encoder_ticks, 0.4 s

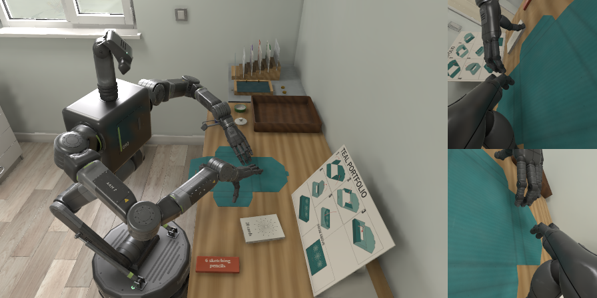R joints 73 16 -77 89 61 -48 -13, 524 104 34, 31 8 -95, 16 98 13, 96, tips 15 -36 106, 21 130 107, 4 130 108, -13 131 105, -31 125 83. L joints 5 72 -10 127 60 -44 -17, 430 299 29, 36 13 -92, -60 79 -13, 96, tips 15 36 107, 21 -130 107, 4 -130 108, -13 -131 105, -30 -124 85. Torso joints 230. Base. Camera 771 -752 907, -30 74 -61, 93 38 1
2884,2230,1169,3061,2737,1497,1901,96,15,-36,106,21,130,107,4,130,108,-13,131,105,-31,125,83,2101,2866,1933,3490,2734,1544,1850,96,15,36,107,21,-130,107,4,-130,108,-13,-131,105,-30,-124,85,230,0,0,2048

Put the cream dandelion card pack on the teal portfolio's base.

2899,2403,1197,3159,2892,1514,1670,96,15,-36,106,21,129,107,4,130,108,-13,130,105,-30,125,83,2440,2631,1739,3421,2684,1284,1876,96,16,36,106,21,-130,107,4,-130,108,-13,-131,104,-30,-125,84,229,0,0,2048
